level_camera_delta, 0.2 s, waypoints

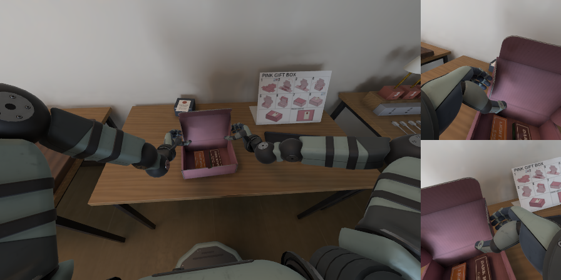R 82 459 433, -77 49 41, 47 1 88, 54, tips 12 8 105, 17 77 103, 3 72 105, -11 70 102. L -107 462 408, 64 49 59, 68 0 -73, 53, tips 12 -9 104, 17 -77 103, 3 -71 105, -10 -70 102. Base. Camera 1453, 0 76 65, 100 0 0

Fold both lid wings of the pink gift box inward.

R500500500500499500501t500499500i500497502m500501500r500501500 L502500500500501500500t500501500i501503501m500500500r500499500 B500500500
